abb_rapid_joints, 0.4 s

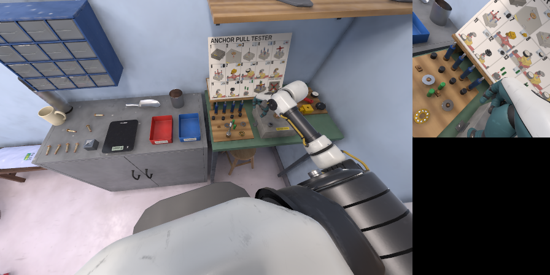R joints 0 49 107 44 -65 6, 454 -430 968, 0 -4 -100, 99 12 0, 32, tips 15 14 124, 15 79 125, 6 44 74, -10 41 65, -22 39 59. Torso joints 443. Base. Camera 56 -27 1530, 50 -15 -85, -30 -95 0
MoveAbsJ [0.3,48.9,107.2,43.8,-65.0,6.4], vmax, fine, tool0;
g_MoveTo 32.2;
Set_thumb [15.5,14.3,124.0];
Set_index [15.3,79.3,125.3];
Set_middle [6.4,43.8,74.1];
Set_ring [-10.0,40.8,65.4];
Set_little [-21.7,39.4,59.1];
Set_torso [442.5];
Set_base [0.0,0.0,0.0];

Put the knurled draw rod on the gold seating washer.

MoveAbsJ [5.7,21.3,120.8,15.1,-88.5,13.4], vmax, fine, tool0;
g_MoveTo 32.6;
Set_thumb [15.4,14.6,124.1];
Set_index [15.3,79.6,125.3];
Set_middle [6.4,43.9,73.7];
Set_ring [-10.1,40.4,65.7];
Set_little [-21.1,39.5,59.7];
Set_base [0.1,-0.1,0.0];
